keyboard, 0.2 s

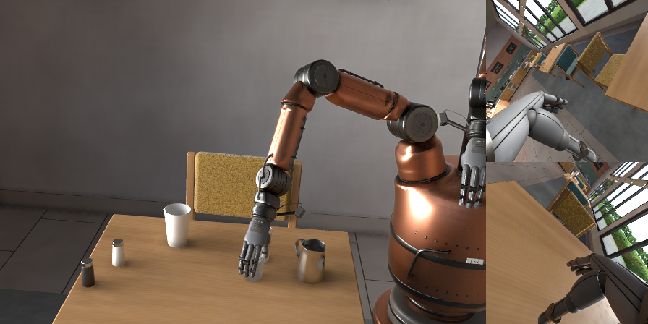R 80 845 1333, 0 100 0, -41 1 -91, 81, tips 13 -10 103, 18 89 104, 3 90 105, -11 90 102. L 495 540 1165, 0 100 0, 32 0 95, 81, tips 13 10 103, 18 -89 104, 3 -89 105, -11 -90 102. Camera 952, 2 39 92, 100 -5 0

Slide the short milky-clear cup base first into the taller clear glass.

R> a2 w13 e1
